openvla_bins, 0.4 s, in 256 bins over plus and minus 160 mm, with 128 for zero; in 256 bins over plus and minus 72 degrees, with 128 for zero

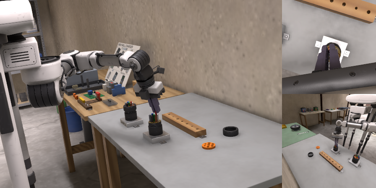R 60 60 1447, 30 82 49, 80 6 -60, 5. Base. Camera 1408, -11 -96 -25

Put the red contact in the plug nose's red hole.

129 133 129 128 128 128 0 128 128 128
